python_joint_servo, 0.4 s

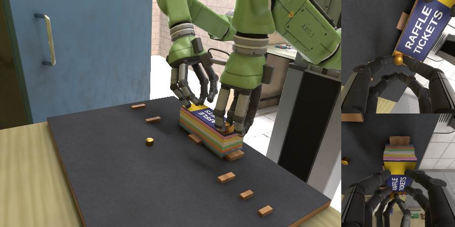R joints -11 -8 48 72 163 132 -30, 473 10 999, -3 51 -86, -100 -6 0, 24, tips 18 -20 147, 18 20 147, -18 20 147, -18 -20 147. L joints -8 -4 42 81 105 165 136, 482 143 993, 0 0 -100, -92 -39 0, 12, tips 19 14 147, 18 -14 146, -18 -5 146, -18 7 146. Torso joints 825. Base. Camera 838 465 1235, -48 -76 -43, -86 51 6
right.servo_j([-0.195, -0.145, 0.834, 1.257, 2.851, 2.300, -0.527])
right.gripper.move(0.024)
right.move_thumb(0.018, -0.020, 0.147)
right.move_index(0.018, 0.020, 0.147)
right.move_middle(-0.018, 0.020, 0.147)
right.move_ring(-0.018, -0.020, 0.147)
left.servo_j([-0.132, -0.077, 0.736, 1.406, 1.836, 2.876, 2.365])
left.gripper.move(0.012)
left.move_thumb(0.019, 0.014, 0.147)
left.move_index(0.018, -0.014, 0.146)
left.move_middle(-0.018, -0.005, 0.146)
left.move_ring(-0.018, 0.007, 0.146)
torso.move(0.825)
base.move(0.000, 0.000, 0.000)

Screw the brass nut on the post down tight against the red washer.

right.servo_j([-0.195, -0.146, 0.821, 1.256, 2.864, 2.279, -0.522])
right.gripper.move(0.030)
right.move_thumb(0.018, -0.021, 0.147)
right.move_index(0.018, 0.025, 0.149)
left.servo_j([-0.127, -0.076, 0.790, 1.325, 1.928, 2.773, 2.003])
left.gripper.move(0.000)
left.move_thumb(0.019, 0.006, 0.143)
left.move_index(0.018, -0.001, 0.142)
left.move_middle(-0.018, 0.007, 0.141)
left.move_ring(-0.018, -0.005, 0.141)
